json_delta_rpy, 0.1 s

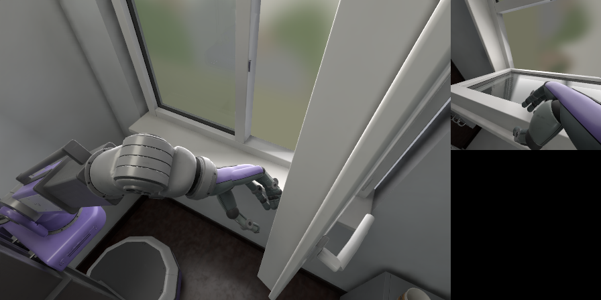R 214 -684 1429, -12 -73 -67, 99 -8 -10, 40, tips 15 20 122, 21 75 123, 4 75 123, -13 74 120, -28 77 107. Camera 17 -732 1828, 57 34 -75, 49 -87 -3

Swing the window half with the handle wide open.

{"arm": {"position": {"x": -3.6, "y": -8.4, "z": 0.1}, "grip": 0.42}}
